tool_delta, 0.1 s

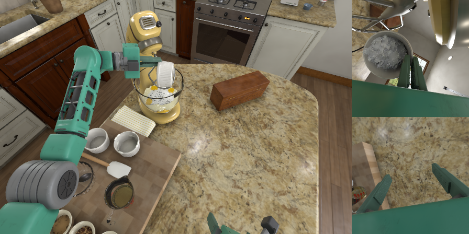R 150 555 13, 3 91 41, 90 16 -41, 104. L -51 385 528, 95 20 25, 14 -96 25, 6. Base. Camera 1641, 0 82 58, 100 0 0

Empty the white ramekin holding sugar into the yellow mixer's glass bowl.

R501500500 L505499492489497496494
